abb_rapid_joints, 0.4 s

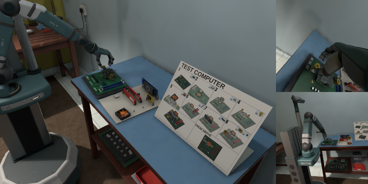R joints -80 18 115 5 0, 141 550 77, 1 8 -100, 17 98 8, 38, tips 12 18 125, 21 71 125, 4 71 125. Torso joints 491. Base. Camera 1206 -11 735, -64 49 -59, 61 79 0
MoveAbsJ [-80.1,18.1,114.9,5.2,0.1], vmax, fine, tool0;
g_MoveTo 38.0;
Set_thumb [12.2,18.3,124.6];
Set_index [20.8,71.4,125.0];
Set_middle [3.7,71.1,124.8];
Set_torso [491.5];
Set_base [0.0,0.0,0.0];

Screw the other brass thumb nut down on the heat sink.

MoveAbsJ [-80.2,18.2,114.8,5.1,0.2], vmax, fine, tool0;
g_MoveTo 23.2;
Set_thumb [19.6,25.2,124.7];
